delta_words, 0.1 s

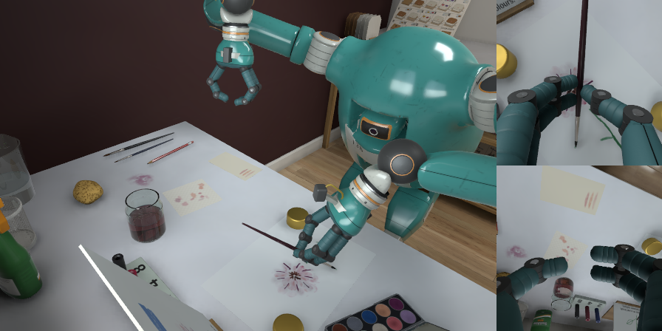R -35 326 784, -6 99 -12, 92 0 -39, 22, tips 0 -20 130, 12 19 130, -12 19 131. L 109 476 451, -59 80 -5, -9 0 100, 2, tips 0 10 145, 12 -9 146, -12 -9 146. Base. Camera 536, 1 54 84, 100 -1 0

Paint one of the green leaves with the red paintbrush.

R right 0 open 1t500500500i500500500m500500500 L down 1 away 7 close 2t500486494i500513494m500510496 B500500500
